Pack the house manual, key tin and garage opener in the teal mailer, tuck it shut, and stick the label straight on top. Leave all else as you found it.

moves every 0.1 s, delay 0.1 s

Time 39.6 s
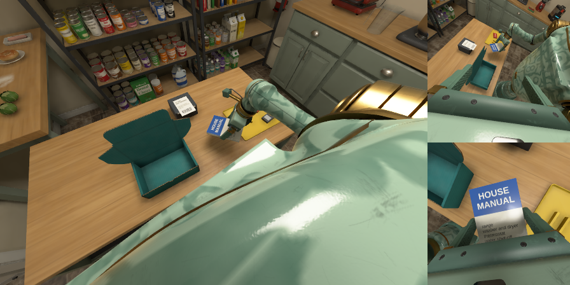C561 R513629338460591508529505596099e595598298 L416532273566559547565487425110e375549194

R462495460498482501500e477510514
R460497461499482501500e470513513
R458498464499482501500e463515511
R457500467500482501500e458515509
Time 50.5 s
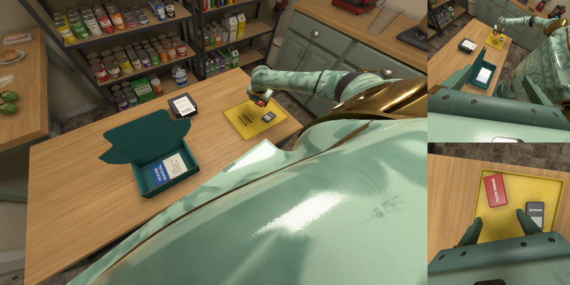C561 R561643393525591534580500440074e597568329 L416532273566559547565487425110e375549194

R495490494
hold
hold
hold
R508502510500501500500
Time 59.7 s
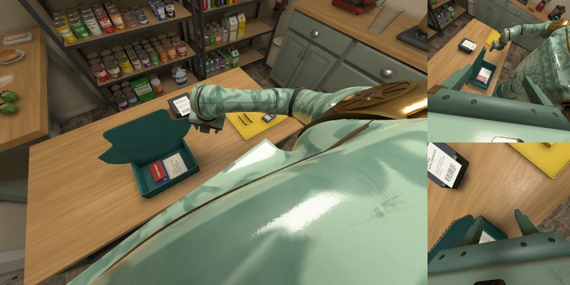C561 R500623338495597525597510478067e575583333 L416532273566559547565487425110e375549194

R549502529498512497500
R549504528499512497500
R549507527501512497500e537477488
R551508527502513497500e533477487
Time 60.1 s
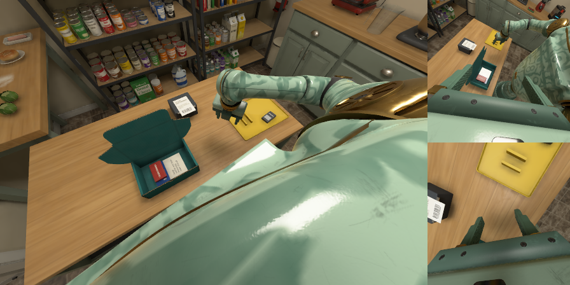C561 R521625350504597523592506461067e593572330 L416532273566559547565487425110e375549194

R551510525502513496500
R551512524503512495500
R550514523504513495500
R551515522504514495500
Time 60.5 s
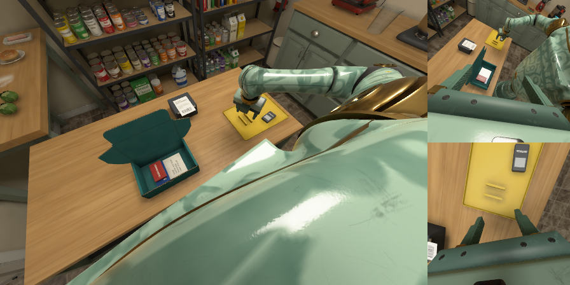C561 R543630361514596525583502444067e604560326 L416532273566559547565487425110e375549194

R550517520504513494500
R549519518505513493500
R540518515505512494500
R529514511504509496500
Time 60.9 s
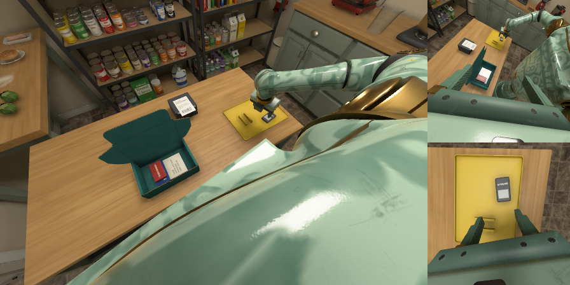C561 R563637369526593527571500430067e606555325 L416532273566559547565487425110e375549194

R516508505502505498500
hold
R500500499
hold
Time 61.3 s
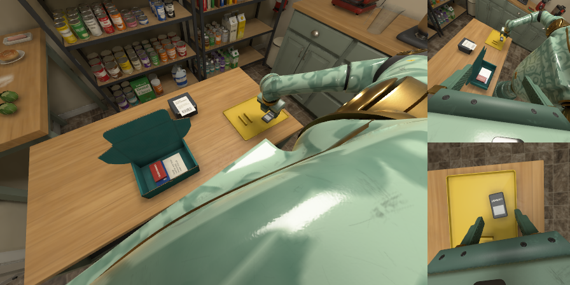C561 R571641373532591527565500424067e607555324 L416532273566559547565487425110e375549194

hold
hold
R504512504
R509523508
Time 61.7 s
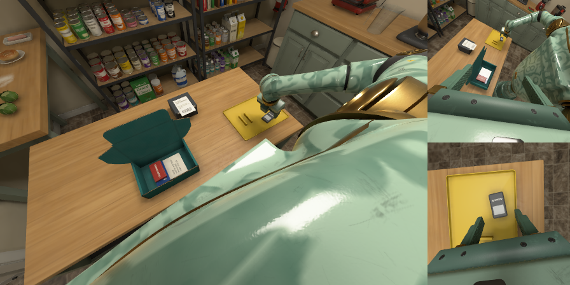C561 R571641373532591528565500424067e607556324 L416532273566559547565487425110e375549194

R510527508
R509525507
R508522506
R507518505
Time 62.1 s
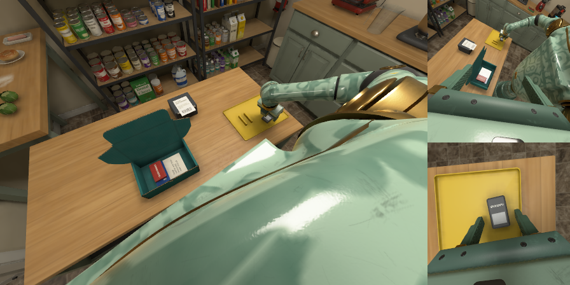C561 R575653376532591527565500424067e605563323 L416532273566559547565487425110e375549194

R504510503
R501503501
R500500500
hold
R500500500500500500466
hold
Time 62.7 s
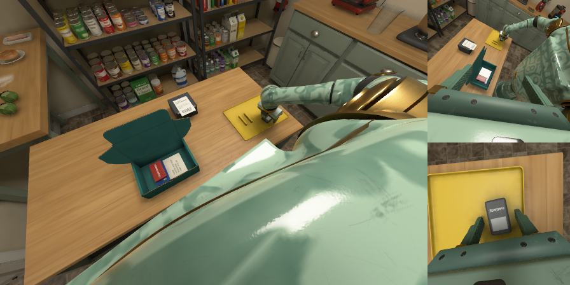C561 R576657377532591527565500424067e604567323 L416532273566559547565487425110e375549194

hold
hold
R500497500
R500485500
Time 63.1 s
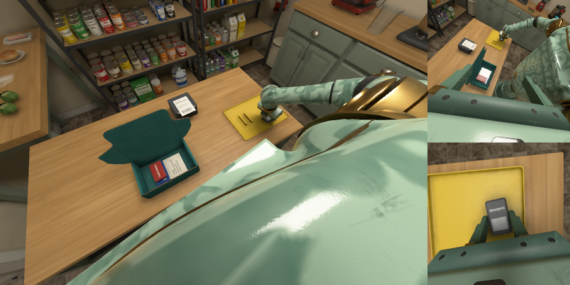C561 R576657378532591527565500424044e604567323 L416532273566559547565487425110e375549194

R499472499
R489469494500495499500
R477471489499489499500
R466476485499485499500
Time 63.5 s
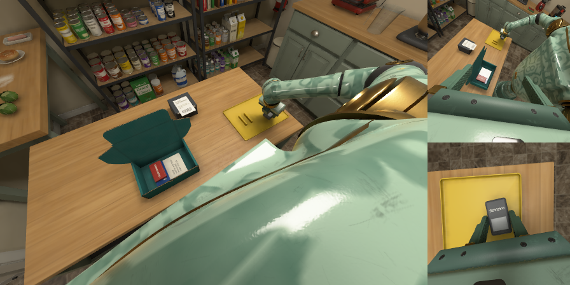C561 R574647377531591529568500426044e606559324 L416532273566559547565487425110e375549194

R458482481499483500500
R453487477500482500500
R452490475500482500500
R452492474500482501500
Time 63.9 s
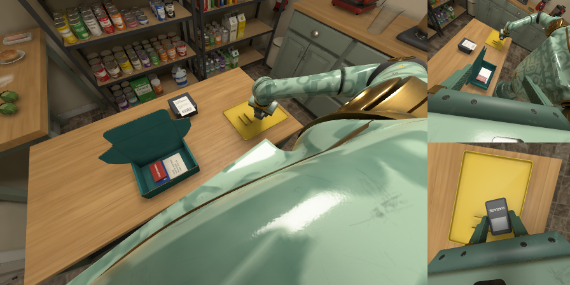C561 R554638367523590536585499448044e604563325 L416532273566559547565487425110e375549194

R451493473500482501500
R452494473500483501500
R452495472500484501500
R451496471500484501500
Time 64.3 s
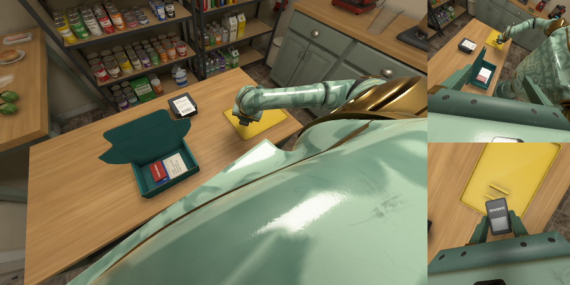C561 R536635357513591540595500469044e599572325 L416532273566559547565487425110e375549194

R452496471500484501500
R453496471500484501500
R453497471500485501500e464532495
R453497470500485501500
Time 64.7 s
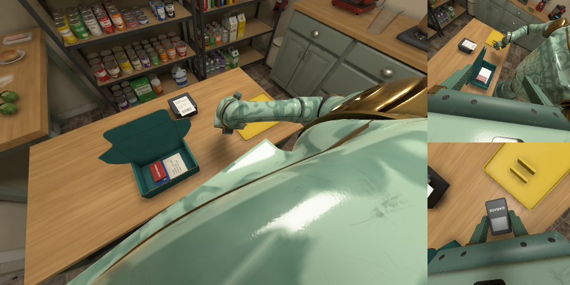C561 R514634344502591542600500494044e585586325 L416532273566559547565487425110e375549194

R454497470500485501500
R454498469500485500500
R453498469500485500500
R454499469500485501500
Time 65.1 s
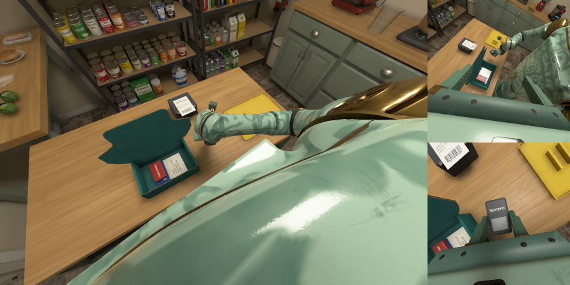C561 R494633331493591542599501516044e567598322 L416532273566559547565487425110e375549194

R454500468500485501500
R455500467500485500500
R456501468500486500500
R464502473500489500500
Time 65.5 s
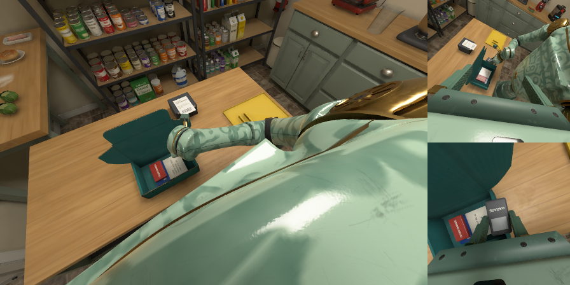C561 R471633315483590539591500541044e543604317 L416532273566559547565487425110e375549194

R474501481500492500500
R486500490499495500500
hold
hold
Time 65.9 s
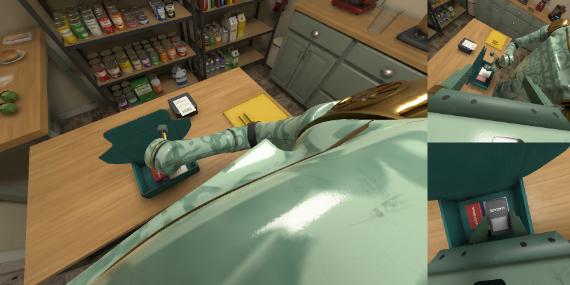C561 R461634308479591537587500550044e536604315 L416532273566559547565487425110e375549194

R501500500
R500502501
R497510505
R494520509500499500500
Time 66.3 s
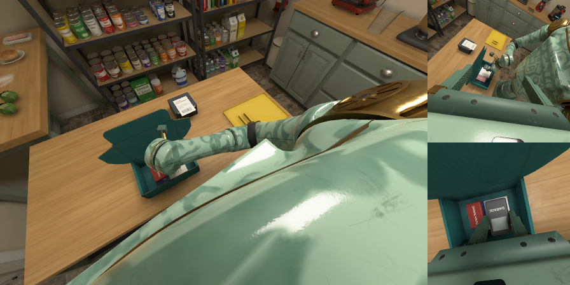C561 R461635309479591536587500550044e536604316 L416532273566559547565487425110e375549194

R495527508
R498531503500499501500
R500528500
R501524499
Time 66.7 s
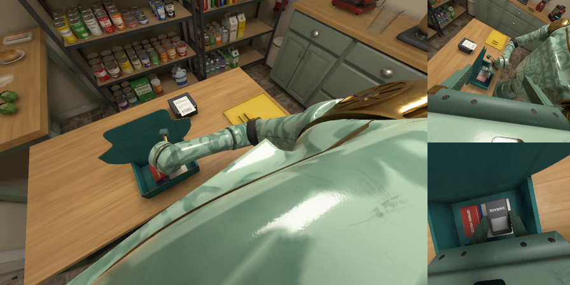C561 R459645311479591536586499551044e537603317 L416532273566559547565487425110e375549194

R501517499
R501512500
R501506500
R501502499500500500510
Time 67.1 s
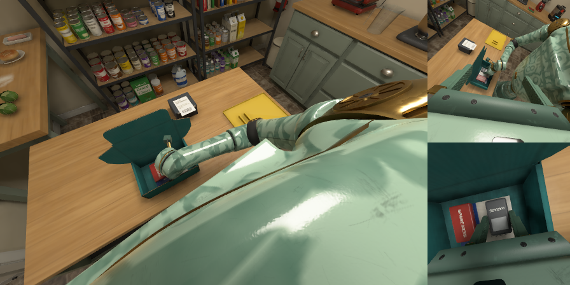C561 R459653311479591536586500551044e538603317 L416532273566559547565487425110e375549194

hold
hold
hold
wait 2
R500485500
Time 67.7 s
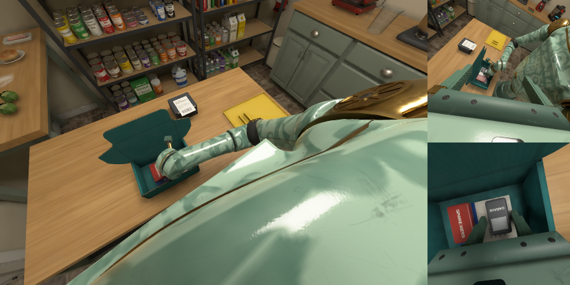C561 R459654311479591536586500551054e538603317 L416532273566559547565487425110e375549194

R500470500
R500461500
R502457501
R512459506
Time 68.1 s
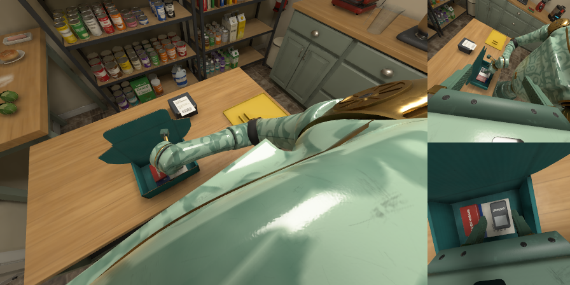C561 R459641311478591536586500551054e538603318 L416532273566559547565487425110e375549194

R523464513
R529466520
R529468523
R523474521
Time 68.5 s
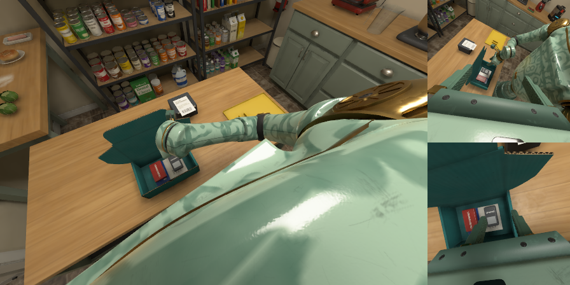C561 R471623319478591536586501551054e545600323 L416532273566559547565487425110e375549194

R517481517
R509490509
R503497503
hold
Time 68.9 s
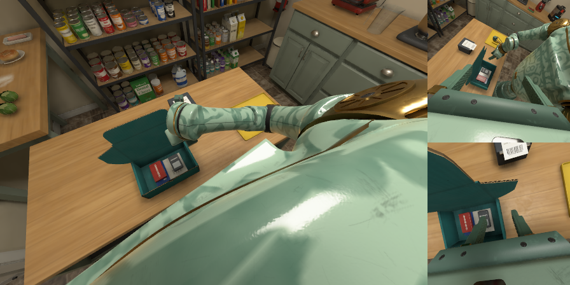C561 R475618323478591536586500551054e549597326 L416532273566559547565487425110e375549194

hold
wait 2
B496501496
B485503486
B470506473
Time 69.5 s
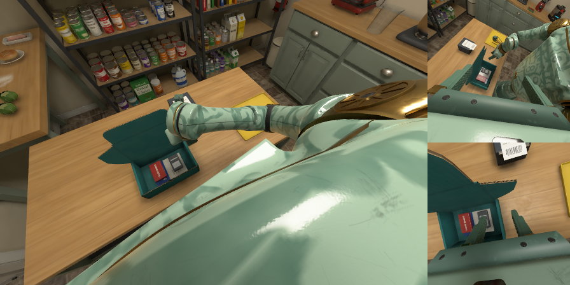C561 R475618323479591536586500551054e549597326 L416532273566559547565487425110e375549193

L504498495500500500500 B457509462
B451511455
B451511454
B456509460
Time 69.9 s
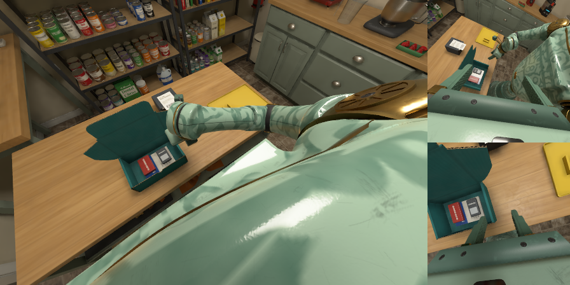C561 R475618323478591537586500551054e548597327 L416532273566559547565487425110e374549195

B466507469
B481504483
hold
R498501503
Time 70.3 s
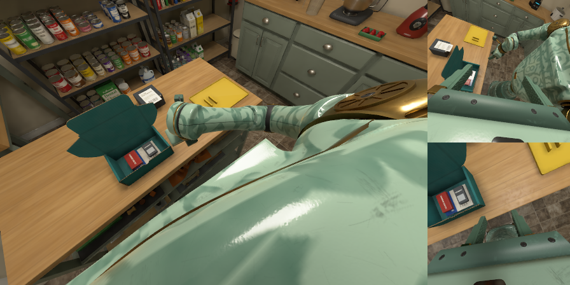C561 R475618323478590537586500551054e548597328 L416532273566559547565487425110e374549195

hold
hold
hold
hold
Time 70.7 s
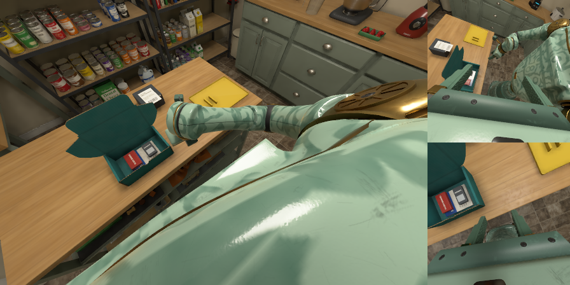C561 R475618323479591537586500551054e549597327 L416532273566559547565487425110e375549194

hold
R494495506500496500504 L509510511503499503460
R489490512500492501500 L519520521507499507460
R486487516501489502500 L525527529509498509462
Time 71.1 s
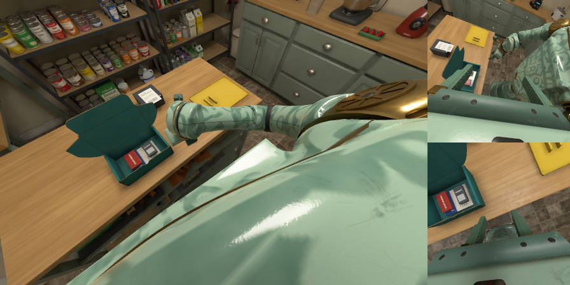C561 R474617324478591536585500553054e549596327 L418534275564559548566489425096e375550195

R484487518501488502500 L527532533511498510500
R483487518501487502500 L527536532513499510500
R482486518501486502500 L526538529515501509500
R482487517501486502500e495495504 L524539525517502508500
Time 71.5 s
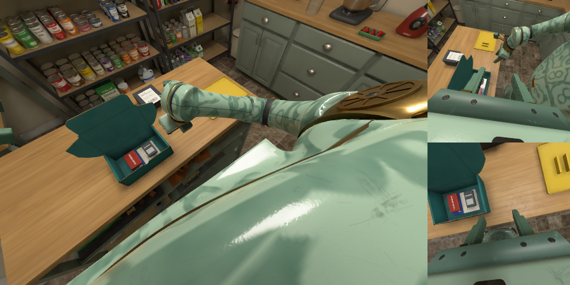C561 R466611333469589532572501569058e547592331 L431550289554559560566514427058e377560203

R481487517501486503500e494496503 L524541522517503508500
R481489516501487503500e494496503 L522541517517504508500
R481490516501487503500 L521541514517505509500
R482491515501486503500 L521541509516506509500
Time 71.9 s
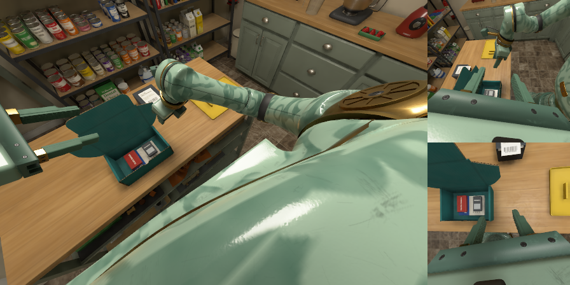C561 R458606340460588525556502583058e544590333 L441568298551548571559540430058e382574202

R482492514501486503500 L521541506516506509500
R482493514502487503500 L521540503516506509500
R483494513502487503500 L521539501515506510500
R483495512501486503500 L521538499515507510500
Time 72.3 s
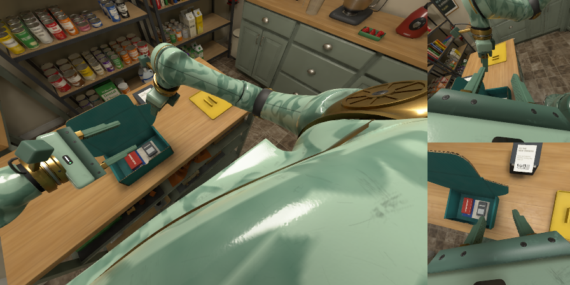C561 R450603347452586518538502592058e540587335 L450585301552538577545564438058e390586197

R484497511501487503500 L521538497516507509500
R486499510501488503500 L520538494516505509500
R488500508501488503500e493501498 L518539492516503508500
R491501506501490503500 L514538488517501505500
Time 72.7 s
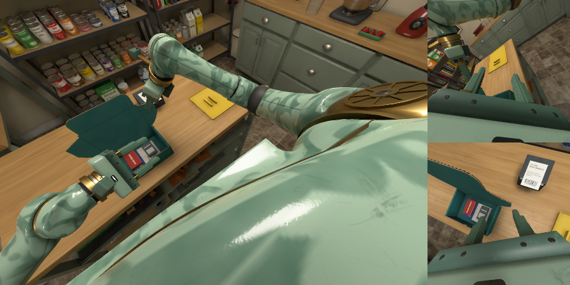C561 R444602351447584510521502598058e538586335 L458600299554528579531581450058e395592192

R493502504501493502500 L510537484517498502500
R497501502501496501500 L502530480516494498500
L496521476515491494500
L491511473513491490500
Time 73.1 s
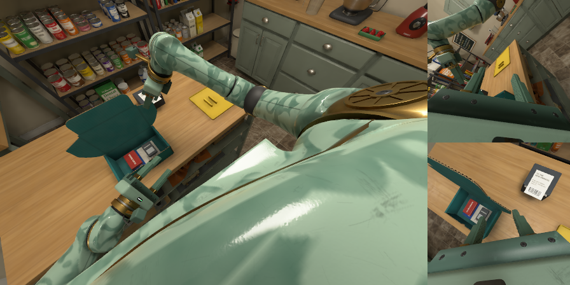C561 R441602353444582505510501600058e536586335 L463616292551509585529592473058e400595183

L488504471511491488500
L485498471510490486500
L482494472509489486500
L480491473507488486500
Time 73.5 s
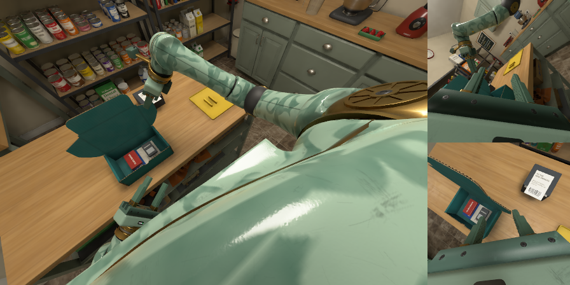C561 R441602353443582505510500600058e536586335 L457618278536484592549587496058e405593171

L478489475506487487500
L476488479504485488500
L474488483502484488500
L473490487499484490500
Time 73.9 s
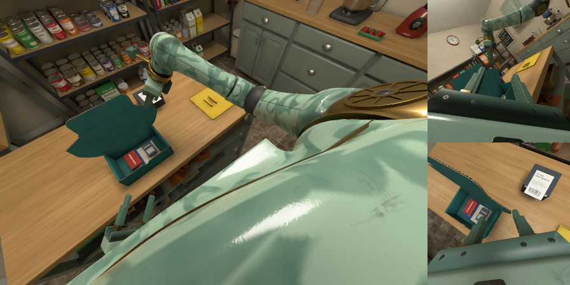C561 R441602353443582505510501600058e536586335 L447614268513473596564576513058e409590161

L472491491496484491500
L472493495494484491500
L472494498493485491500
L472495500491486491500
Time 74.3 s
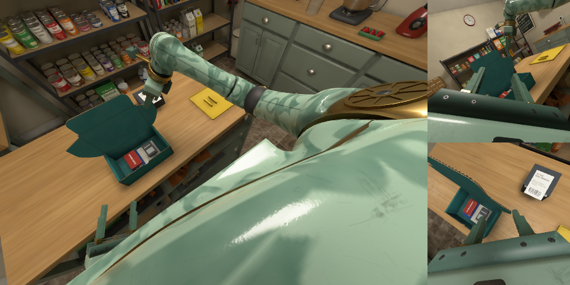C561 R441602353443582505510501600058e536586335 L436611264490479597569569522058e411587156

L471496502490486490500
L472497505489488489500
L472497509489490488500
L473497513490491487500
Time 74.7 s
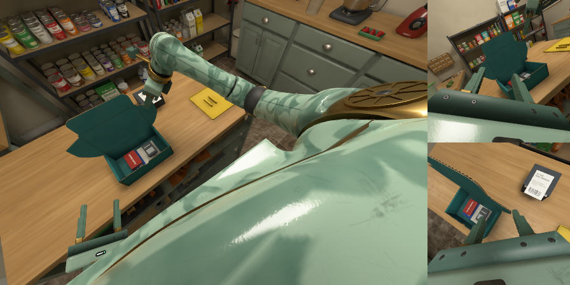C561 R441602353443582505510500600058e536586335 L423611265468497595573563526058e412584152

L473497516490492486500
L472496520490494485500
L472495524490495484500
L473495528489496484500
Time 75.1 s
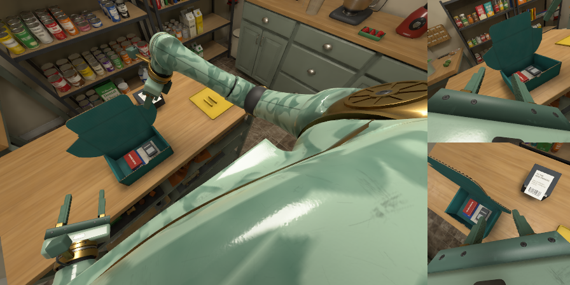C561 R441602353444582505510500600058e536586335 L411610271459519589582551526058e409585156

L474496529488498485500
L476497527487499486500
L477496525486500486500
L480494523485502487500
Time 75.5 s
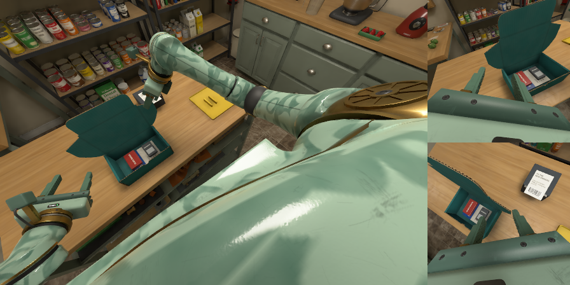C561 R441602353444582505510500600058e536586335 L399609284462543582590536523058e398585170

L483493521485503487500
L484492519485504487500
L485492518486504486500
L487492516488505486500e488489530
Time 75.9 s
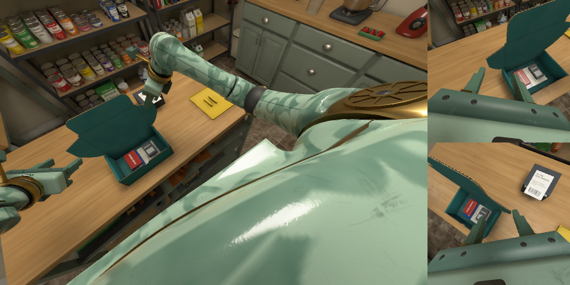C561 R441602353444582505510500600058e536586335 L390606294476566571597522512058e387579185

L489492515489506486500
L492492511491505488500
L494493508494504491500
L497497504497502495500
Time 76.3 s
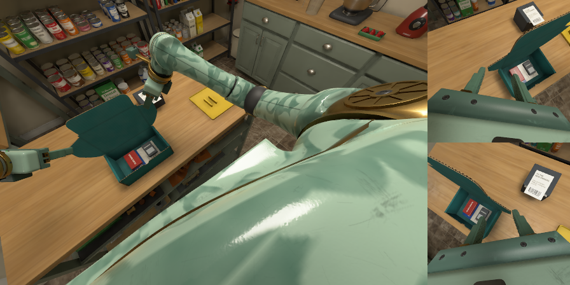C561 R441603353444582505510500600058e536586334 L384603301497581558600503502058e382574199

L500499501
hold
L501499500500500500500
hold
R498500501 L499501501
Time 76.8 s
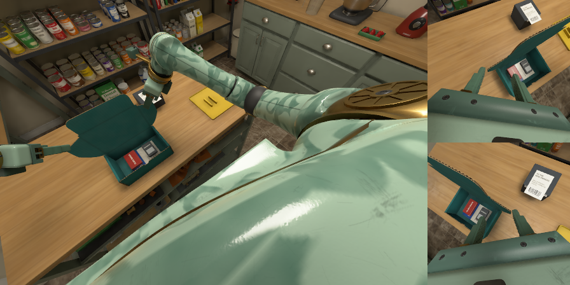C561 R441603353444582505510500600058e536586335 L384602302500582557600500501058e382573200

R489504506501500501500 L494507511
R479510510 L490516521
R480521510 L490526521
R485530507 L492533516
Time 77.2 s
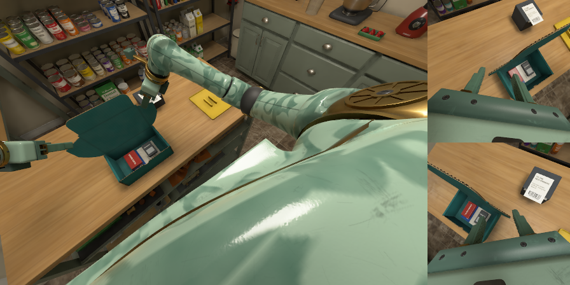C561 R436605356443582506510500600058e532586334 L381606307500582557600499500058e383575204

R493530503501500501500 L497533508
R499524499 L501528501
R502515492 L508517497
R503504486500500500460 L514505495501500500460
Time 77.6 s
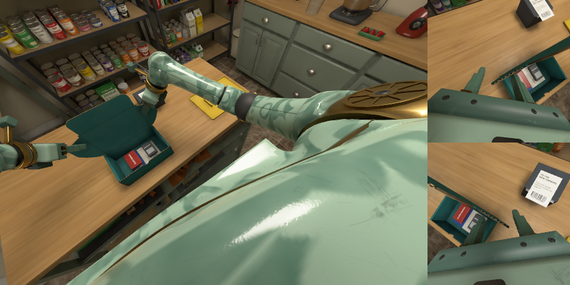C561 R432617358443582506509500600058e529589330 L380620311500583557600499500058e386581208

R503500483500500500460e504508494 L517500494500500500460
R503500484500500500460 L516499495500501500460
R501500489 L511499498500500500481
hold
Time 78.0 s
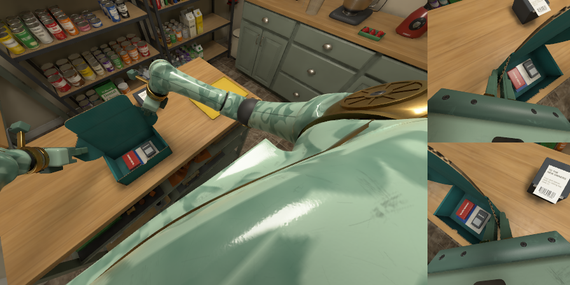C561 R433618351442582506509499600002e532593328 L387621309501582557600500499003e387583205

R501500501500500500500
hold
hold
R500500499500507500500 L501500499500494499500
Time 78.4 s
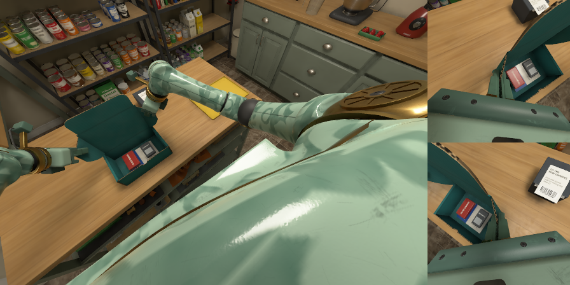C561 R433618351443582506509499600002e532593328 L387621309500582557600500499002e387583205

R500500498500513500500 L502500500500488499500
R500500497500516500500 L503501500500484499500e507509503
R500500496500518500500 L504501500500481499500
R499500496500519500500 L504501500500480499500
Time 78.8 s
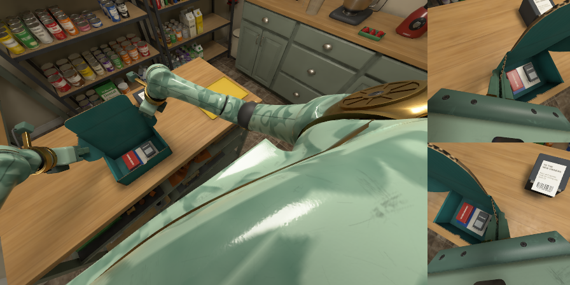C561 R433618349445582517528499596002e531595325 L388621309489582556598501518002e390586207

R498500497500520500500e489509486 L504501500499481498500
R498500497500520500500 L503501501499481498500
R498500497500519500500 L503502501500480499500
R499501496501519502500 L504503500502481500500
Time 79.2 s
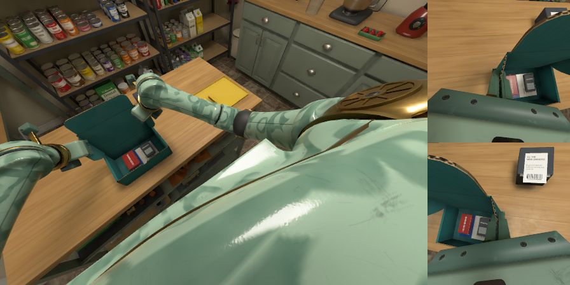C561 R432618348451582530552500586002e527598320 L390621309475582552590501543002e392589210

R501501495503519504500 L505504499504481501500
R501501494503518504500 L505504498505481502500e519518508
R502502494504517505500 L505505497505483503500
R506505492507512508500 L507508493509489506500
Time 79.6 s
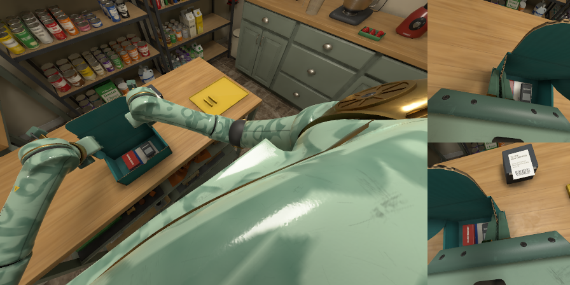C561 R432619345457578546573500568002e523601313 L393621309458578547575500567002e399595215

R511508490510505510500 L509512488512495509500
R513511488512500511500 L510514485513499510500
R513513489513498511500 L509517484512500510500
R513515490513498511500 L508519485511501511500
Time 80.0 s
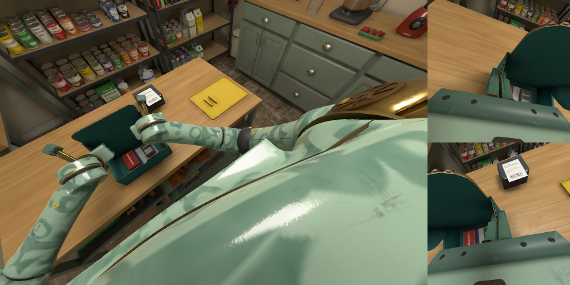C561 R435621341450562561579503561002e532606310 L397623306444561556569497572002e403600208

R512517491513498511500 L507521485510501511500
R511519492512498510500 L506523487510501510500
R510519494512498510500 L504524488510501510500
R508518496510499508500 L503522490508501509500
